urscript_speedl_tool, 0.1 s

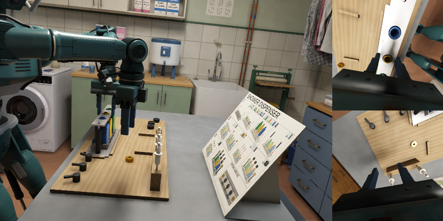R -82 243 690, 0 100 0, 12 0 99, 55. L -203 291 972, 0 100 -1, -100 0 -2, 41. Base. Camera 426, 3 26 97, 99 -10 0

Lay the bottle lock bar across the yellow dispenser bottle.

speedl(in_tool([0.000, 0.000, 0.000, 0.00, 0.00, 0.00]), a=5) # right
rq_move(128) # right
speedl(in_tool([0.000, 0.000, 0.033, 0.00, 0.00, 0.00]), a=5) # left
rq_move(182) # left
set_base([0.000, 0.000, 0.00])
